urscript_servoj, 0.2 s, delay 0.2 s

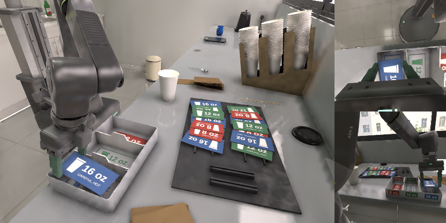R joints 42 32 91 -13 64 -32, 320 -379 79, -21 -7 -97, 6 99 -9, 69. Torso joints 450. Base. Camera 630 -626 448, -22 80 -55, 96 29 4
servoj([0.7332, 0.5579, 1.5815, -0.2197, 1.1207, -0.5550])
rq_move(96)
set_torso([0.450])
set_base([0.000, 0.000, 0.0000])

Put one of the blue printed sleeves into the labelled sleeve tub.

servoj([0.7315, 0.5629, 1.5867, -0.2207, 1.1105, -0.5510])
rq_move(102)
set_base([0.000, 0.000, -0.0002])
